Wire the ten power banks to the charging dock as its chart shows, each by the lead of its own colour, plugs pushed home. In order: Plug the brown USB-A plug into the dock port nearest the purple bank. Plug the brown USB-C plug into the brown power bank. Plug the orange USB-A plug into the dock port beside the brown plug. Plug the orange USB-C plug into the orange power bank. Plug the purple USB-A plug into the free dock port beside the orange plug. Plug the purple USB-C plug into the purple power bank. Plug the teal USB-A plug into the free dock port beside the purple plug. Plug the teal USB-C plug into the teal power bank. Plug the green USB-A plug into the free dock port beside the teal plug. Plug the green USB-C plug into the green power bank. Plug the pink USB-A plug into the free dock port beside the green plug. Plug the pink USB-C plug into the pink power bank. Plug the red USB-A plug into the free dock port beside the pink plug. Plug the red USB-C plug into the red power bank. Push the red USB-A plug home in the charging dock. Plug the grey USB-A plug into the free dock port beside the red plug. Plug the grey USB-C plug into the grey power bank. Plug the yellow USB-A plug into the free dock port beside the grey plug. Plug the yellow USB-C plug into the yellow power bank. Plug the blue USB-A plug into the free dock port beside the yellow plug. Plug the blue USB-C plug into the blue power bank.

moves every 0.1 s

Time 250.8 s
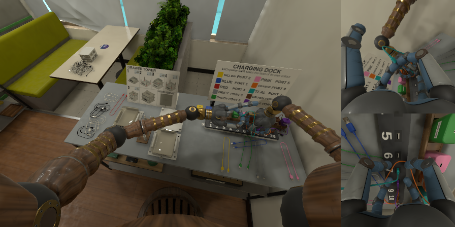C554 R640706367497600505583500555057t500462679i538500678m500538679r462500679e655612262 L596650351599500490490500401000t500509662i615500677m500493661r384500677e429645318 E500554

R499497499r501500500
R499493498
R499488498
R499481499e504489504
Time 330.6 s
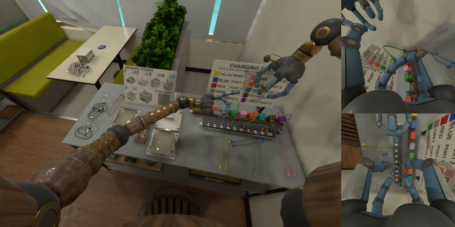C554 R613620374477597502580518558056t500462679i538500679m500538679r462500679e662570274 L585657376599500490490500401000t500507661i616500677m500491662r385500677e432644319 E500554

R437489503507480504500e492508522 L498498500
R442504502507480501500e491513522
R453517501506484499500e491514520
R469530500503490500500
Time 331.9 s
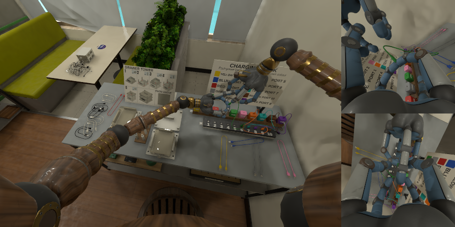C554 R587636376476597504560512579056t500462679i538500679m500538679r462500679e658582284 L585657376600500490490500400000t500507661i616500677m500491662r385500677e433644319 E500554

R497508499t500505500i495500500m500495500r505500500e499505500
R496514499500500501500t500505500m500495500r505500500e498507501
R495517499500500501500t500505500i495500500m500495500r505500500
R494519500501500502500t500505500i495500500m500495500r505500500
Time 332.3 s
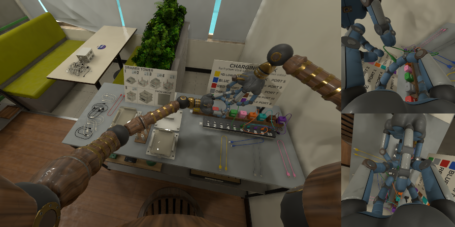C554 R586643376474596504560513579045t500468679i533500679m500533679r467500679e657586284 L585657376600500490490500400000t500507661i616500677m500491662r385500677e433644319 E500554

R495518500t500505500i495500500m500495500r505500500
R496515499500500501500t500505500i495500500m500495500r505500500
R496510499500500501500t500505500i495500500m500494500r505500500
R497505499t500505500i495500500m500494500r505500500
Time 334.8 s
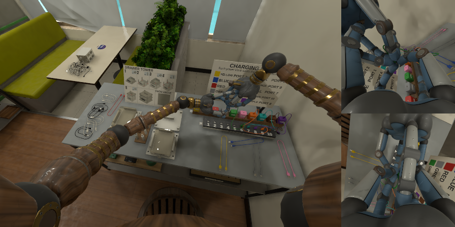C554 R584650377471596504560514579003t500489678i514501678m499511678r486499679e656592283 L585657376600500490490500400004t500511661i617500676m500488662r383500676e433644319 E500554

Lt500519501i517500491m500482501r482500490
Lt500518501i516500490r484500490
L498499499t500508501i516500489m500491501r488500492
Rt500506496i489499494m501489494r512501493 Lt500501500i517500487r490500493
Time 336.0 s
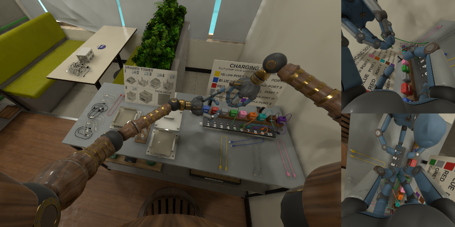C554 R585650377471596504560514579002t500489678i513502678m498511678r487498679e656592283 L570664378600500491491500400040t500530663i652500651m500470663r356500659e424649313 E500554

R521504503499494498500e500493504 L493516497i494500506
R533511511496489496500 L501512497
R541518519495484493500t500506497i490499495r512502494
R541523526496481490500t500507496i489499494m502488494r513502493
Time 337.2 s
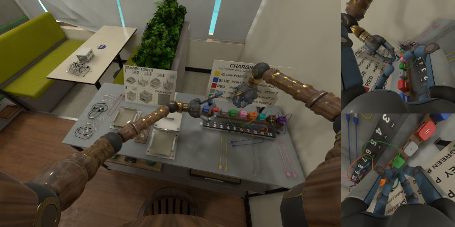C554 R616683399499600499529502596001t500490678i512502678m498510678r487497679e646593301 L569668377600500490490500400040t500530663i646500657m500470663r356500659e424650312 E500554

R497513499t500505497i491498495m502491494r511503494e496508502
R499505499
hold
Rm502490495
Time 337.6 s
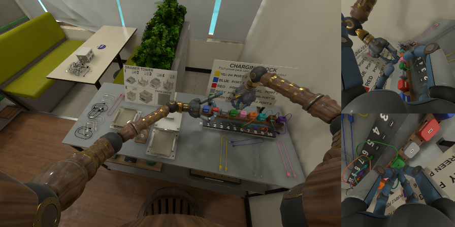C554 R616687399500600500529500596002t500490678i513502678m498511678r487498679e646595300 L569668377600500490490500400040t500530663i646500657m500470663r356500659e424650312 E500554

hold
hold
hold
hold
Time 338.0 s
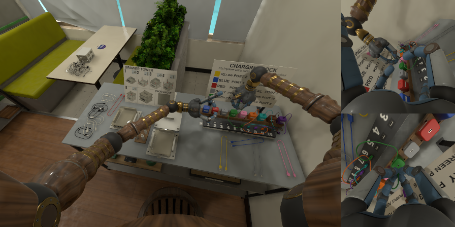C554 R616687399500600500529500596002t500490678i513502678m498511678r487498679e646595300 L569668377600500490490500400040t500530663i646500657m500470663r356500659e424650312 E500554

R498505497504495502500
R499512496509491505500
R501515494512494506500
R501513494512499506500t500507496i488498494m502488493r513502493
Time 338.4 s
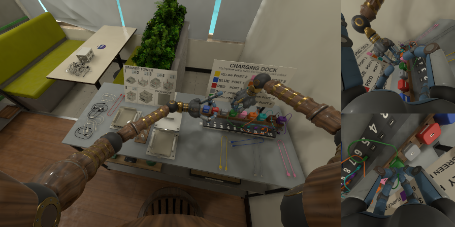C554 R616691398494599510521491597002t500490678i513502678m498511678r487498679e649600292 L569668377600500490490500400040t500530663i646500657m500470663r356500659e425650312 E500554

R500509496508500504500t500508496i487498493m502487492r515502492
R499505498t500507496i488498494m502488493r513502493
R499502499t500505497i491498495m502490494r511503494
R500501498
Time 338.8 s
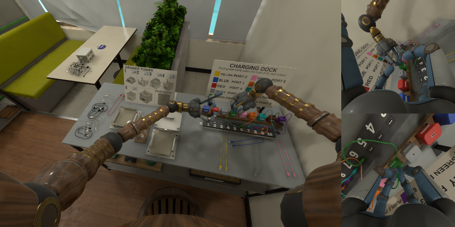C554 R616694398490598517521485597002t500490678i513502678m498511678r487497679e650604287 L569668378600500490490500400040t500530663i646500657m500470663r356500659e424650312 E500554

R501500497499500499500t500506497i490498495
R500500497498500498500t500507496i489498493m502488493r513503492
R499501500494500497500t500508495i487498492m502487492r515502491
R498501502491499496500t500507496i489498493m502488493r513502492
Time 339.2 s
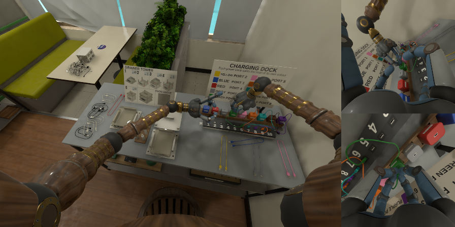C554 R616695398493599511521490597001t500490678i512502677m498510678r487497679e649603290 L569668378600500490490500400040t500530663i646500657m500470663r356500659e424650313 E500554

R496501504490499494500t500508495i487498493m502487492r514503491
R496502503491500494500m502486492r515503491
R496504502494500495500e487493524
R497505500496500496500
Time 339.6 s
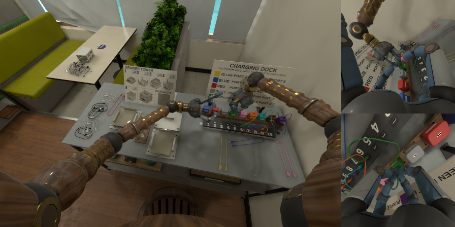C554 R616695399500600501520499598001t500490677i512502677m498510678r487497678e645599300 L569668378600500490490500400040t500530663i646500657m500470663r356500659e425650312 E500554

hold
hold
hold
R498502499
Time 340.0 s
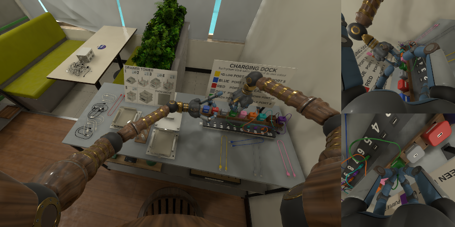C554 R616695399501600500520500598001t500490677i512502677m498510678r487497678e644598302 L569668378600500490490500400040t500530663i646500657m500470663r356500659e425650313 E500554

R498499499
R499494499500500501500
R499488499
R499485498t500507497i489498494m502488493r513503493
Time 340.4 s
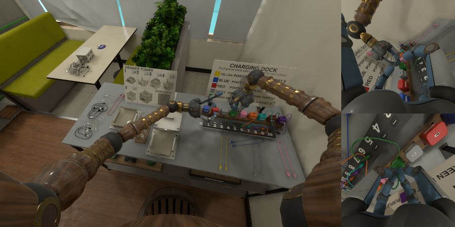C554 R615692399500600500520500598001t500490677i512502678m498510678r487497678e644597301 L569668377600500490490500400040t500530663i646500657m500470663r356500659e424650312 E500554

R498486498t500505498i491498496m502491495r511503495
R498491498i491498495
hold
hold
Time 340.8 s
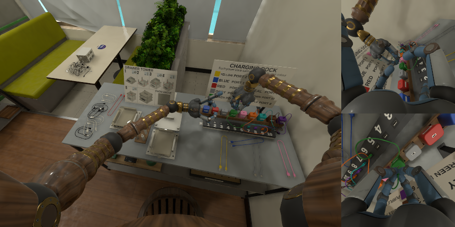C554 R615689399500600500520500598002t500490678i513502678m498511678r487497679e645596301 L569668377600500490490500400040t500530663i646500657m500470663r356500659e425650312 E500554

hold
hold
hold
R499501498504497501500
R500505497508495503500
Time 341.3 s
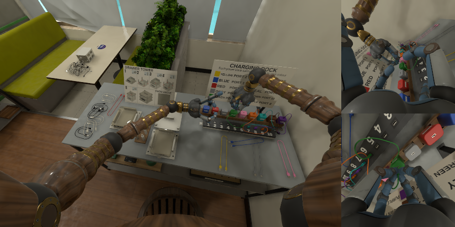C554 R615689399500600502518498598002t500490678i513502678m498511678r487497679e646597299 L569668377600500490490500400040t500530663i646500657m500470663r356500659e425650312 E500554

R501509495511497505500t500506496i490498494m502489494r512503493e510514474
R502511495512500506500e509517472
R501509496508501504500
R499505497t500506497i490498495m502490494r511502494
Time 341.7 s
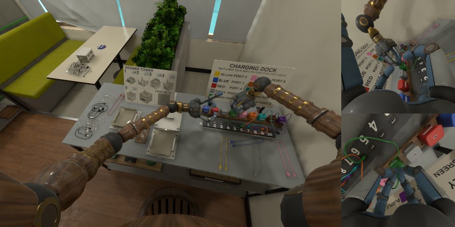C554 R616694398493599515516486598002t500490678i513502678m498511678r487498679e650603289 L569669377600500490490500400040t500530663i646500657m500470663r356500659e424650312 E500554

R499502499
R499501498
R500500497499500499500t500507496i489498494m502489493r513503493
R500501498497500498500t500508496i487498493m502487493r514503492
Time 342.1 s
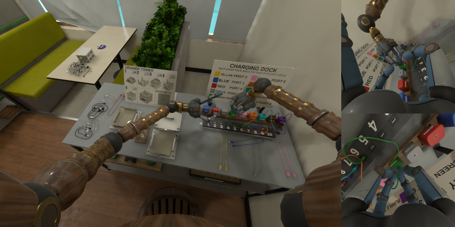C554 R616695398493598516516485598001t500490678i513502678m498511678r487497679e650603288 L569669378600500490490500400040t500530663i646500657m500470663r356500659e425650312 E500554

R499501500494499497500t500509495i486498492m502486492r515503491
R498501502491499496500
R497501503490500495500
R496502503491500494500
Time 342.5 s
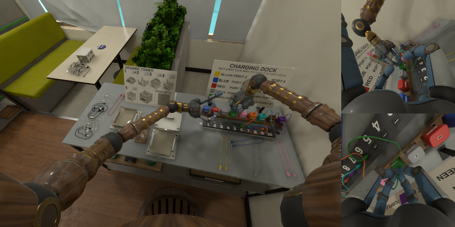C554 R616695399498600505515495599001t500490678i512502678m498511678r487498679e646600297 L569669378600500490490500400040t500530663i646500657m500470663r356500659e425650312 E500554

R496504502494500495500
R497505501496500496500
hold
hold
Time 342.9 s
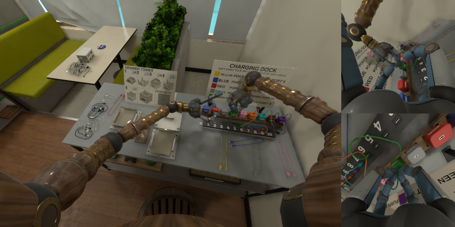C554 R616695400504600499515501599001t500490678i512502677m498511678r487498679e643598304 L569669378600500490490500400040t500530663i646500657m500470663r356500659e425650313 E500554

hold
hold
hold
R498502498500496500500
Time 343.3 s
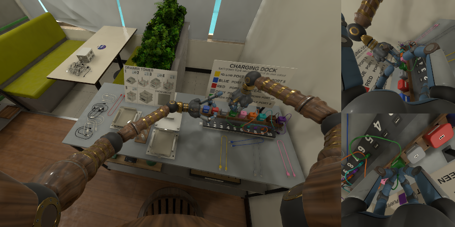C554 R616695400504600499515501599000t500490678i512502677m497511678r487498679e643598304 L569669378600500490490500400040t500530663i646500657m500470663r356500659e425650313 E500554

R498500498500493500500
R499500498500492500500
R499500498500491500500e499497503
R499501498500491500500
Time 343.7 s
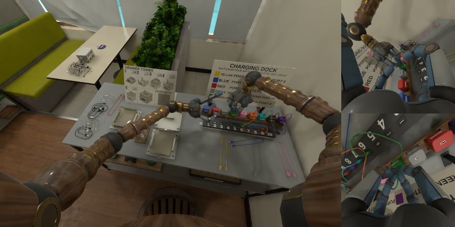C554 R615695399503600499503501600001t500490678i512503677m498511678r487497679e644597303 L569669378600500490490500400040t500530663i646500657m500470663r356500659e425650312 E500554

R499502499500492500500
R499503499500495500500
R499504498
R499504498
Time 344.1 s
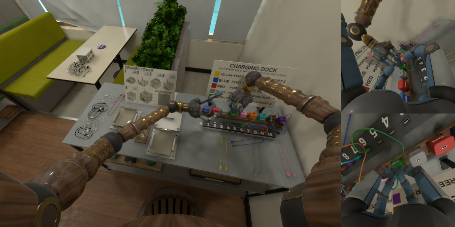C554 R616695399503600500495501600001t500490678i512503677m497511678r487497679e644597303 L569668378600500490490500400040t500530663i646500657m500470663r356500659e425650312 E500554

hold
hold
R499502499499514500500
R499500499499526500500e495505504
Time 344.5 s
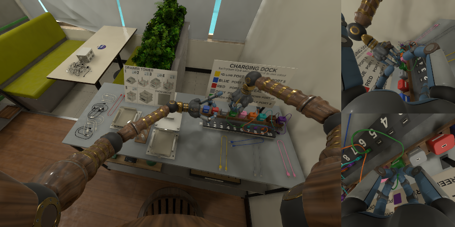C554 R616695399503600499504501600001t500490678i512503677m498511678r487498679e643597303 L569668378600500490490500400040t500530663i646500657m500470663r356500659e425650312 E500554

R499500499500523500500
R499500498500515500500
R499501498500510500500
R499502499500508500500
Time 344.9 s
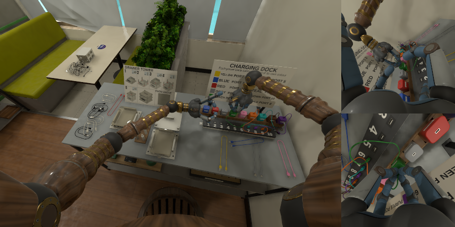C554 R615694399502600498528501596001t500490678i512502678m498511678r487498679e643598303 L569668378600500490490500400040t500530663i646500657m500470663r356500659e425650312 E500554

R499503499
R499504498
hold
hold
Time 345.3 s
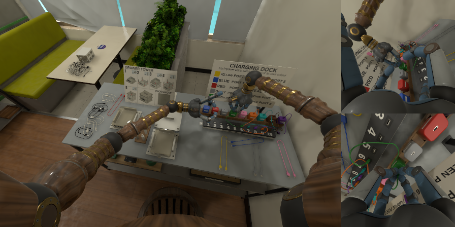C554 R616695399502600498533501594001t500490678i512502678m498511678r487498679e643599303 L569668378600500490490500400040t500530663i646500657m500470663r356500659e425650312 E500554

R499503499500498499500
R499501499500495499500
R498499498500491500500
R499497498500489500500
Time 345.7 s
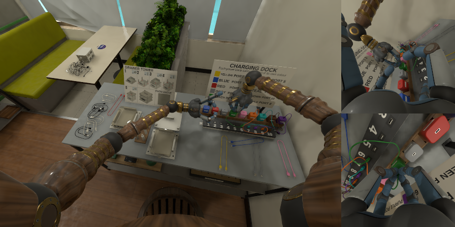C554 R615694399503600498526501597001t500490678i512502678m498511678r487498679e643599303 L569668378600500490490500400040t500530663i646500657m500470663r356500659e425650312 E500554

R499492498500490500500e499493506
R499488499500493500500
R499486499500496500500t500507496i489498494m502488493r513502493
R499488498t500505497i491498495m502490494r511502494
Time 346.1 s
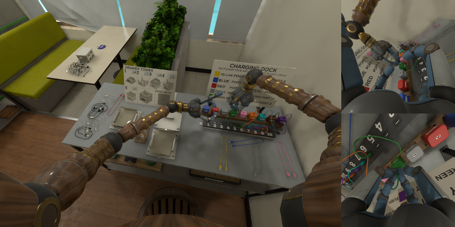C554 R615692399503600499515501599001t500490678i512502678m498511678r487498679e644596302 L569668377600500490490500400040t500530663i646500657m500470663r356500659e424650312 E500554

R499492499
hold
hold
hold
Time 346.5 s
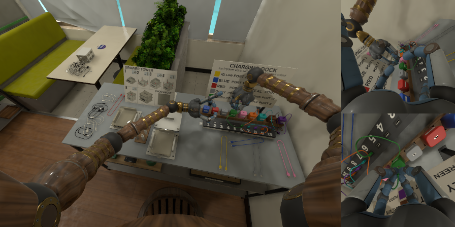C554 R615689399503600499514501599002t500490678i513502678m498511678r487498679e644595303 L569669377600500490490500400040t500530663i646500657m500470663r356500659e425650312 E500554

hold
R500501498504501502500
R501505497509501505500
R501509495512501507500
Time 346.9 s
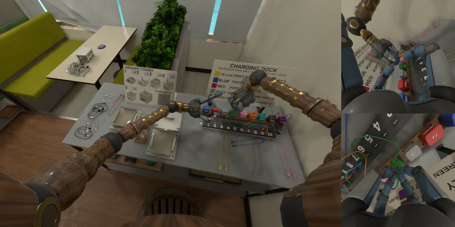C554 R616691399498600507516494599002t500490678i513502678m498511678r487498679e647597297 L569669377600500490490500400040t500530663i646500657m500470663r356500659e425650312 E500554

R501511494512501506500
R500509496508501504500t500507496i488498494m502488493r513502493
R499506498t500506496i490498494m502489494r512502493
Rt500506497i490498495m502490495r511502494e499499503
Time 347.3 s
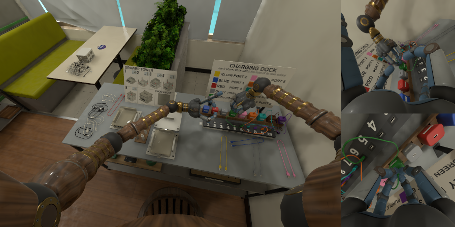C554 R616695398493598516517485597001t500490678i513502678m498511678r487498679e649604289 L569668378600500490490500400040t500530663i646500657m500470663r356500659e424650312 E500554

R499501498
R500500497499500499500t500507496i489498494m502488493r513502493
R500500498497500498500t500508495i487498493m502487492r514502492
R499501500494499497500t500509495i486498492m502485491r516502491
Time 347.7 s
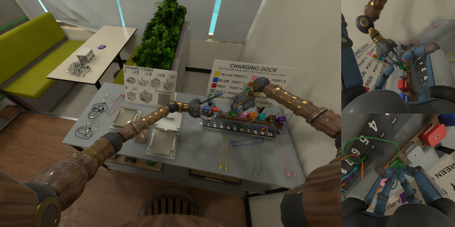C554 R616695398495599513517488598001t500490678i512502678m498510678r487498679e650602290 L569668378600500490490500400040t500530663i646500657m500470663r356500659e425650312 E500554

R498501502491499496500
R497502503490499495500
R496503503491500494500
R497504502493500495500
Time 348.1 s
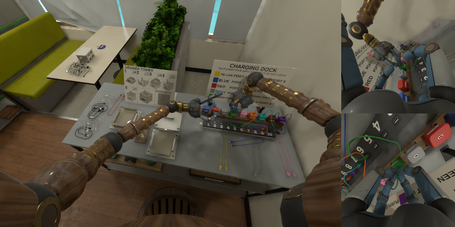C554 R616695399501600502515498599001t500490678i512502678m498510678r487497679e645599301 L569668378600500490490500400040t500530663i646500657m500470663r356500659e425650312 E500554

R497505501496500496500
hold
R498505499499500499500
hold
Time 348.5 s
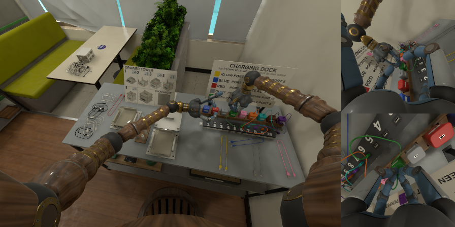C554 R616695400504600498515502599000t500490678i512502677m498510678r487497679e643598305 L569668378600500490490500400040t500530663i646500657m500470663r356500659e425650313 E500554

hold
hold
R499503498500497500500
R499500498500493501500
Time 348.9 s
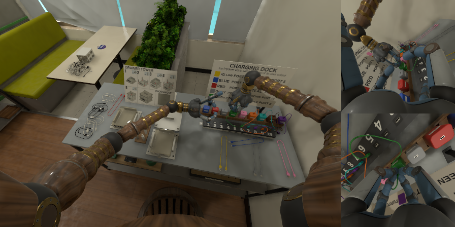C554 R616695400504600498514502599001t500490678i512502677m498510678r487497679e643597305 L569668378600500490490500400040t500530663i646500657m500470663r356500659e425650313 E500554

R499500499500491501500
R499501499500491500500
R499501498500491500500
R499502498500492500500
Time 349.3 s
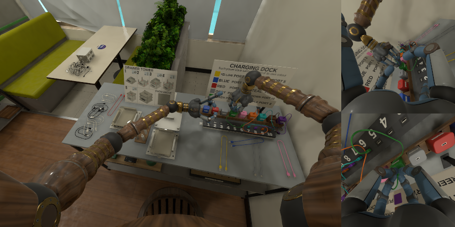C554 R616695400504600498499502600001t500490678i512502678m498510678r487497679e643597304 L569668378600500490490500400040t500530663i646500657m500470663r356500659e425650312 E500554

R499503499
R499504499
R498505498
Re497500504
